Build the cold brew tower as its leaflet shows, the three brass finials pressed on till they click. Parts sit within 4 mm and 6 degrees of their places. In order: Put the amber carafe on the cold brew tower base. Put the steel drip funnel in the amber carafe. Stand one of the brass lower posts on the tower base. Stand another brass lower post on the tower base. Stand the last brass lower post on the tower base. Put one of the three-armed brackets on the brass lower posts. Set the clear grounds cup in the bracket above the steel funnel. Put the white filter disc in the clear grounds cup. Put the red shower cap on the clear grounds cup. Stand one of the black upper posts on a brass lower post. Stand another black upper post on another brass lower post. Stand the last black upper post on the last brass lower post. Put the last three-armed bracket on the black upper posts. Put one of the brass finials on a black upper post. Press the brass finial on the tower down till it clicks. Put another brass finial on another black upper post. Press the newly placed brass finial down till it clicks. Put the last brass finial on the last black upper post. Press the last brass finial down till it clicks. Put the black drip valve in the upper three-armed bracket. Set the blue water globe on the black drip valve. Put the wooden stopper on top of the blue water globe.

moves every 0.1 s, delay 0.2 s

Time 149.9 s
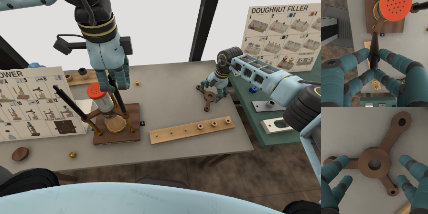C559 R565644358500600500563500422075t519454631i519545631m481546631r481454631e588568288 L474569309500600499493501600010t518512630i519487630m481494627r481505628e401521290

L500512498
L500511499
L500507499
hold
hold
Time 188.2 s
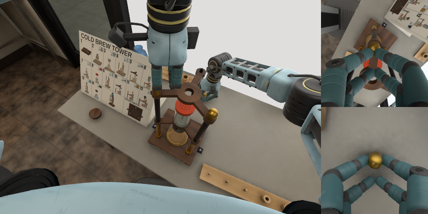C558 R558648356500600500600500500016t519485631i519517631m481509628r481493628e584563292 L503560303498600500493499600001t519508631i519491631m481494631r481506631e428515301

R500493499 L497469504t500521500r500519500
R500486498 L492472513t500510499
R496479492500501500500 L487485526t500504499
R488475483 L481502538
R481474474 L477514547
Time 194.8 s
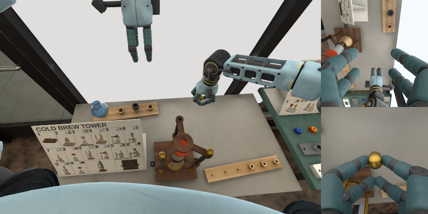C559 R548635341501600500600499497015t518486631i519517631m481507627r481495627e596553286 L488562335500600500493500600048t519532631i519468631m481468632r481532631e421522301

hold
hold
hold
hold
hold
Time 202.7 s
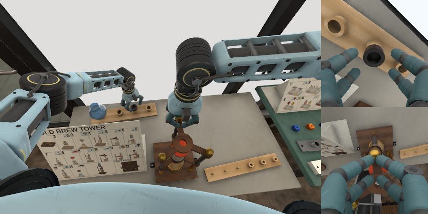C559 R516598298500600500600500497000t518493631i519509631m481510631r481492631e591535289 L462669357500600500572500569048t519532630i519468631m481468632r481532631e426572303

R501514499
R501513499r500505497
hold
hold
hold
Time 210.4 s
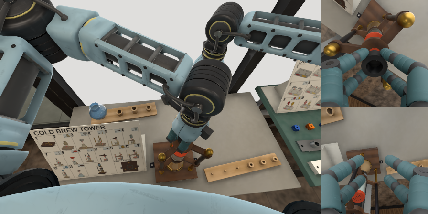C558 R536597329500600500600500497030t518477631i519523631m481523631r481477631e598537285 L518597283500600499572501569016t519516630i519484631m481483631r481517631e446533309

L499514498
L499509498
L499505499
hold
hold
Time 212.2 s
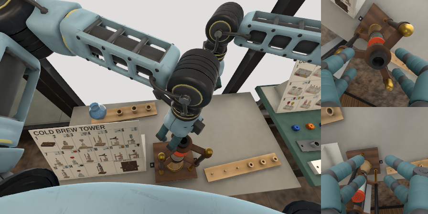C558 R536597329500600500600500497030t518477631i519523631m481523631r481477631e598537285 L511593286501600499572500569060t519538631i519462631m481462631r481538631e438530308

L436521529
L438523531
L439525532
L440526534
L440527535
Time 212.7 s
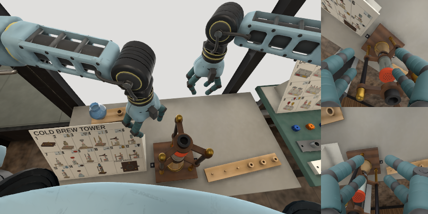C558 R536597329500600500600500497030t518477631i519523631m481523631r481477631e598537285 L487599298501600499572500569060t519538631i519462631m481462631r481538631e411536302

L441527536
L441528536e466511467
L442528537
L443528537
L443529538
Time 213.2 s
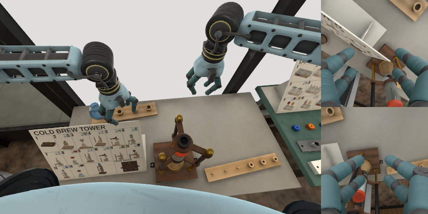C558 R536597329500600500600500497030t518477631i519523631m481523631r481477631e598537285 L464609312501600499572500569060t519538631i519462631m481462631r481538631e392543288

L443530538
L444531538
L445532537
L446534537502500501500
L447536536
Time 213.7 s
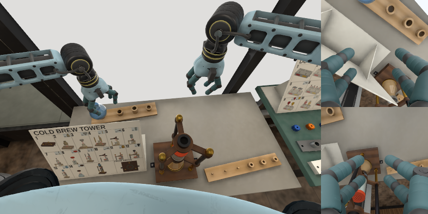C558 R536597329500600500600500497030t518477631i519523631m481523631r481477631e598537285 L442621328501600498572500569060t519538631i519462631m481462631r481538631e385547280

L448540534e507508510
L452544532
L459547527
L468548521
L480543512
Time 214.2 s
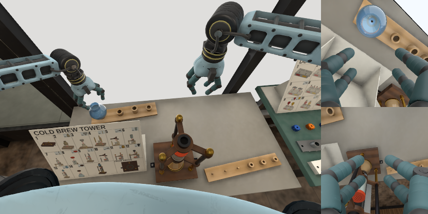C558 R536597329500600500600500497030t518477631i519523631m481523631r481477631e599537285 L421636343501600499572500569060t519538631i519462631m481462631r481538631e387551281

L490535505
L496522501
hold
hold
hold
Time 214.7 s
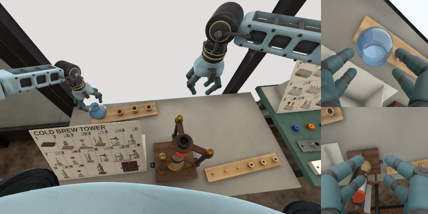C559 R536597329500600500600500497030t518477631i519523631m481523631r481477631e599537284 L413652348501600499572500569060t519538631i519462631m481462631r481538631e391557286

hold
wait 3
L502499499
hold
hold
hold
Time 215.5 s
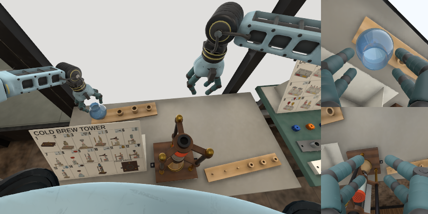C559 R536597329500600500600500497030t518477631i519523631m481523631r481477631e598537285 L412653349500600500572500569060t519538631i519462631m481462631r481538631e392557286

hold
L501505498t500495500i500505500m500505500r500495500
L501511498
L501514498t500495500i500505500m500505500r500495500
L501514498t500495500i500505500m500505500r500495500
L501511498t500495500i500505500m500505500r500495500
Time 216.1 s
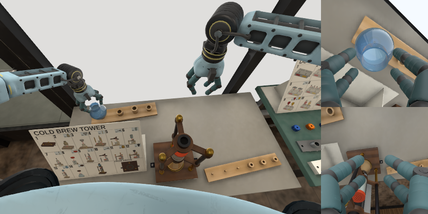C558 R536597329500600500600500497030t518477631i519523631m481523631r481477631e598537285 L413655348500600500572500569053t519534631i519466631m481466631r481534631e392558287

L501508499t500495500i500505500m500505500r500495500
Lt500495500i500505500m500505500r500495500
Lt500495500i500505500m500505500r500495500
Lt500495500i500506500m500505500r500494500
Lt500495500i500506500m500506500r500494500
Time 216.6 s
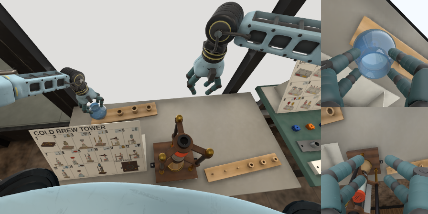C559 R536597329500600500600500497030t518477631i519523631m481523631r481477631e598537285 L413660348500600500572500569039t519527631i519472631m481472631r481528631e394560288

Lt500495500i500501500m500501500r500499500
Lt500496499i500507498m500507498r500493498
L500495498t500491497i500517495m500516495r500484495
L500488498t499486494i500526490m500525490r500475490
L501476498t499485494i500526490m500525490r500475490
L504463498
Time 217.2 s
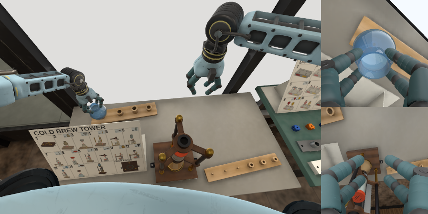C559 R536597329500600500600500497030t518477631i519523631m481523631r481477631e598537285 L413659348500600500572500569031t519523631i519476631m481475631r481524631e394560288

L512452494i500524491m500524491r500476491
L523446489
L533444483
L541444480
L546446478e496482497
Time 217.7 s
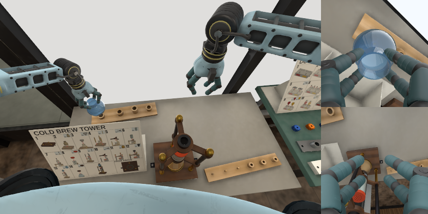C559 R536597329500600500600500497030t518477631i519523631m481523631r481477631e599537285 L416645347500600501572499569028t519522630i519477631m481477631r481523631e389554284

L548448477e500483501
L549450476e503485504
L550451475e506486508
L551452474e509486511
L552453473e513485515
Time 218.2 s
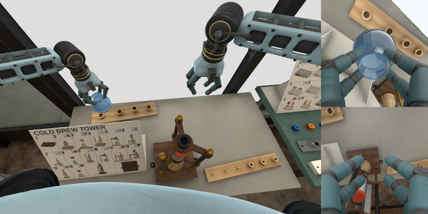C558 R536597329500600500600500497030t518477631i519523631m481523631r481477631e598537285 L433624339500600501572499569028t519521630i519477631m481477631r481523631e386547281

L552455472
L553456471
L553457470
L553458468
L553459467
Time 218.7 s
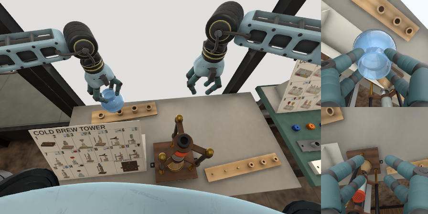C559 R536596329500600500600500497030t518477631i519523631m481523631r481477631e598537285 L453605329500600501572499569028t519521630i519477631m481477631r481523631e390541286

L553460465
L553462464e534475522
L553463462
L553465461
L553466459
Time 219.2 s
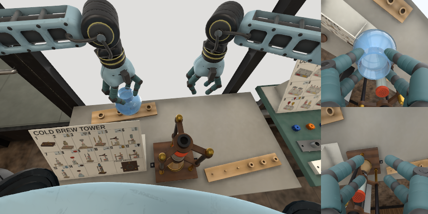C559 R536597329500600500600500497030t518477631i519523631m481523631r481477631e598537285 L474589316500600501572499569028t519521630i519477631m481477631r481523631e401533295

L553468458
L553469457
L553472456
L554474456
L551479457e556478500
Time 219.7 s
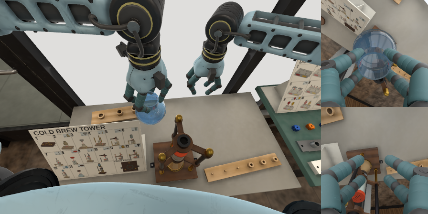C559 R536597329500600500600500497030t518477631i519523631m481523631r481477631e598537285 L495576301500600501572500569028t519521630i519477631m481477631r481523631e419523302

L547486461
L537497468
L524509479
L512514488
L504511494
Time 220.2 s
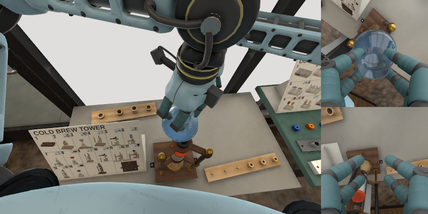C558 R536597329500600500600500497030t518477631i519523631m481523631r481477631e598537285 L514568286499600501572500569028t519521630i519477631m481477631r481523631e440514302

hold
hold
L500500498
hold
hold
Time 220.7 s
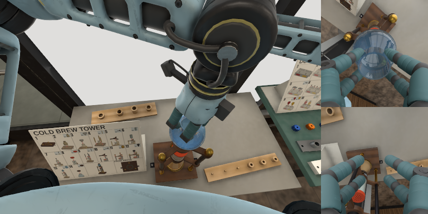C559 R536597329500600500600500497030t518477631i519523631m481523631r481477631e598537285 L518572283500600500572500569028t519521630i519477631m481477631r481523631e444515302

L499502499
L499505499
L499508499
L500509499
L500510499499500500500
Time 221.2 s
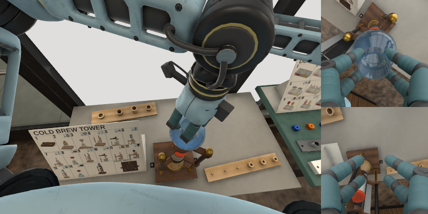C558 R536597329500600500600500497030t518477631i519523631m481523631r481477631e598537285 L518573283500600500572500569028t519521630i519477631m481477631r481523631e444515303

L500511499
L499511499
L499510499
hold
hold
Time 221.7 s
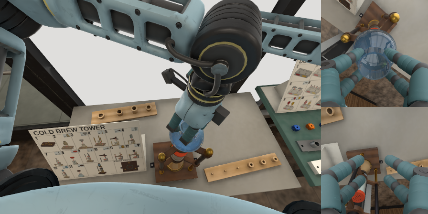C558 R536597329500600500600500497030t518477631i519523631m481523631r481477631e598537285 L518578283500600499572501569028t519521630i519477631m481477631r481523631e445517303

hold
Lt500490497i500519493m500519494r500482494
L499500499t500497499i500507498m500506498r500494498
L499499499t500501500i500499500m500499500r500501500
L499497499t500503500i500497500m500497500r500503500
L499491499t500505500i500495500m500495500r500504500
L500482498t499518501i500482500m500483500r500517500
L499470498500502500500t499532500i500468499m500469499r500531499
L497462500500503500500t499528500i500472500m500473500r500528500
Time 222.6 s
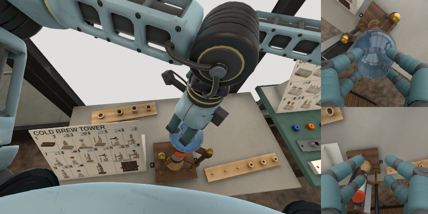C558 R536597329500600500600500497030t518477631i519523631m481523631r481477631e598537285 L518578283500600499572501569035t519525630i519474631m481474631r481527631e445517304

L489464505500504499500t500516500i500483500m500483500r500517500
L479474513499505499500
L468494520499507499500i500499500
L461514525498509499500
L458532527498511499500
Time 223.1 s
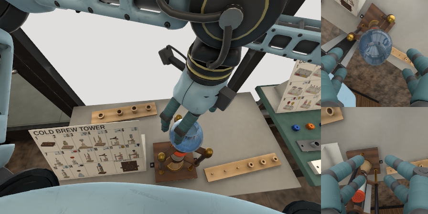C558 R536597329500600500600500497030t518477631i519523631m481523631r481477631e598537285 L515565285501600499575500566097t519557631i519444632m481444631r481556631e440514302

L456542528497512498500
L456549526497514498500
L455552522497515498500
L455554515496516499500e454533490
L453555507496517499500
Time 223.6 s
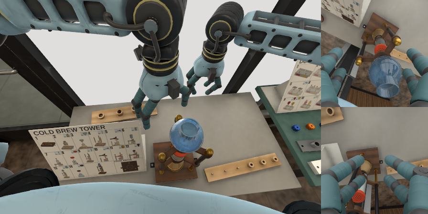C559 R536597329500600500600500497030t518477631i519523631m481523631r481477631e598537285 L500577296503600495584500554096t519557631i519444632m481444631r481556631e422526304

L453555499496517499500
L453554492496518499500
L454553485496518499500
L455553480495518499500
L455551475495519499500
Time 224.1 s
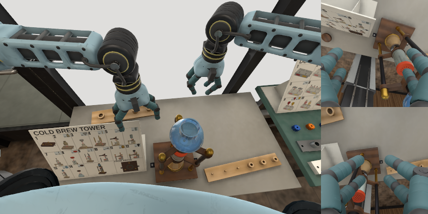C559 R536597329500600500600500497030t518477631i519523631m481523631r481477631e598537285 L481599299504599488594500533096t519557631i519444632m481444631r481556631e403539298

L456550471495519499500
L457548467495519500500
L459548464495518500500
L460546462495518501500
L460545460495518501500
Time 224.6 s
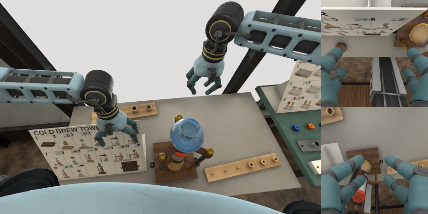C558 R536597329500600500600500497030t518477631i519523631m481523631r481477631e598537285 L463620290502598480600500507096t519557631i519444632m481444631r481556631e389550285

L461544459495518501500
L461544458495517501500
L462545458496516501500
L462545458496515501500
L462546458496515501500e492510476
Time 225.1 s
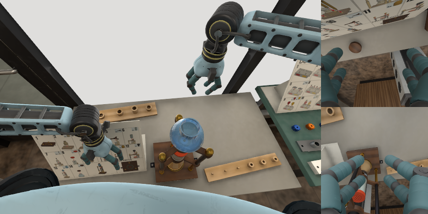C558 R536597329500600500600500497030t518477631i519523631m481523631r481477631e598537285 L447639275495596474598500482096t519557631i519444632m481444631r481556631e381555272

L463546458497514502500e494511480
L463548459497513502500e497513485
L464548461498511502500
L468547465498508501500
L473545470
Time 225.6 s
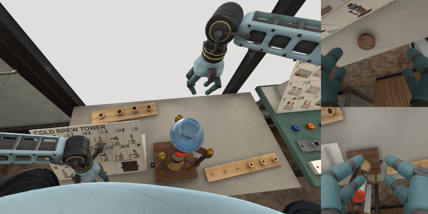C558 R536597329500600500600500497030t518477631i519523631m481523631r481477631e598537285 L431659258488595470593500463096t519557631i519444632m481444631r481556631e379560264

L482539479500503500500e505517501
L490531487
L496519494
L499510497500500500500
L500503499
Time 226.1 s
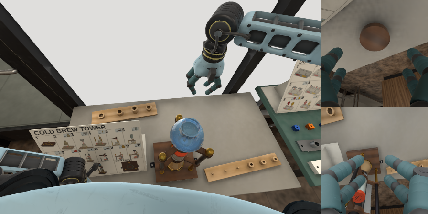C558 R536597329500600500600500497030t518477631i519523631m481523631r481477631e598537285 L421676248485594469590500456096t519557631i519444632m481444631r481556631e380566263

hold
hold
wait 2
L501509499t500495500i500505500m500505500r500494500
L502517499t500489500i500511500m500511500r500488500
L502520499t500489500m500511500
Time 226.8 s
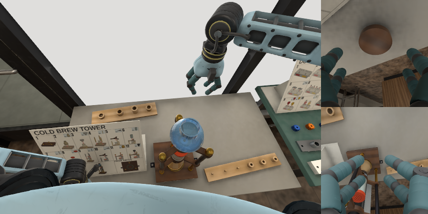C558 R536597329500600500600500497030t518477631i519523631m481523631r481477631e598537285 L421679247485594469590500456096t519557631i519444632m481444631r481556631e381568264

L502516500t500489500i500511500m500511500r500489500
L502510500t500489500i500511500m500511500r500489500
Lt500489500i500511500m500511500r500489500
Lt500490500i500511500m500511500r500490500
Lt500496499i500506499m500506499r500493499
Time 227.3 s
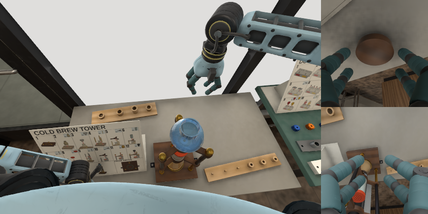C558 R536597329500600500600500497030t518477631i519523631m481523631r481477631e598537285 L421685248485594469590500456068t519541632i519458632m481457631r481542631e384572266

Lt500497500m500504500r500496500
Lt500495499i500507499m500506499r500494499
Lt500489498i500516497m500514497r500486497
Lt500484496i500524494m500521494r500479494
L500499499t500484496i500526493m500519494r500481494
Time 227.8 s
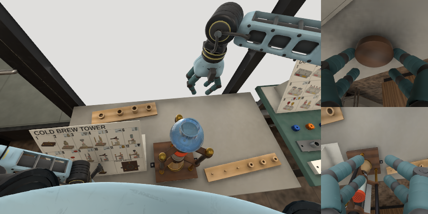C558 R536597329500600500600500497030t518477631i519523631m481523631r481477631e598537285 L421686248485594469590500456052t519533631i519465631m481468631r481531631e384573267

Lt500480495i500530492m500516495r500484495
L500498499m500509498r500491498
L500496499t500481496m500504500r500496500
L500490499
L501481499
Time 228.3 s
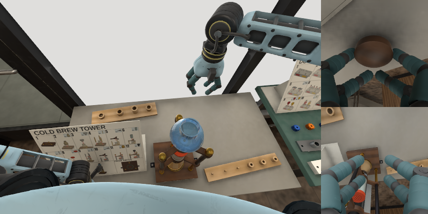C558 R536597329500600500600500497030t518477631i519523631m481523631r481477631e598537285 L421685248485594469590500456049t519531630i519466631m481492625r481508625e384573266

L504468503
L507457508
L512447516
L517441524
L521439531500499500500
